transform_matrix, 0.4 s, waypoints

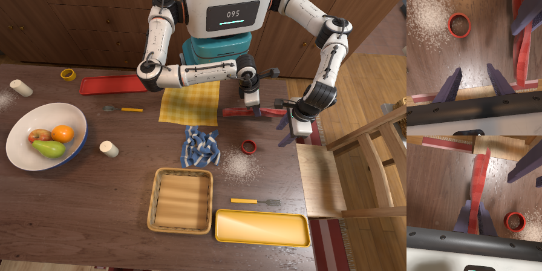R 451 53 80, 12 38 -92, 95 -30 0, 18. L 585 97 90, 0 0 -100, -96 29 0, 63. Base. Camera 815 -285 754, -41 12 -90, 24 97 2
right matrix: 0.273 0.954 0.123 0.451 0.874 -0.299 0.383 0.053 0.402 0.003 -0.916 0.080; gripper: 0.018
left matrix: -0.293 -0.956 -0.005 0.585 -0.956 0.293 -0.002 0.097 0.004 0.004 -1.000 0.090; gripper: 0.063
base: 0.000 0.000 0.000

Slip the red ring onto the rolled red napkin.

right matrix: 0.204 0.956 0.213 0.389 0.656 -0.295 0.695 -0.004 0.727 -0.003 -0.687 0.125; gripper: 0.012
left matrix: -0.294 -0.956 0.000 0.579 -0.956 0.294 -0.002 0.003 0.003 0.000 -1.000 0.074; gripper: 0.083
